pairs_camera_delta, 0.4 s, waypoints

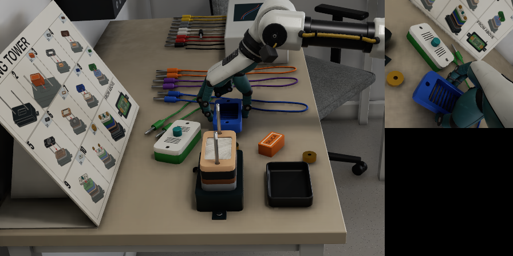R 73 -31 1167, 9 85 52, -99 3 12, 53, tips 14 13 124, 23 80 125, 6 80 125, -10 43 56, -22 42 51. Base. Camera 1441, -8 -87 -50

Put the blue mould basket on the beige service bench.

position x=+2 y=+15 z=+9 rotation rx=+0.2 ry=+0.0 rz=+0.2 grip=-14 thumb thumb_x=+1 thumb_y=+21 thumb_z=-4 index index_x=+0 index_y=-9 index_z=-1 middle middle_x=-1 middle_y=-12 middle_z=-2 ring ring_x=+0 ring_y=+0 ring_z=+0 little little_x=+0 little_y=+0 little_z=+0 | base forward=+0 left=+0 turn_left=+0.0
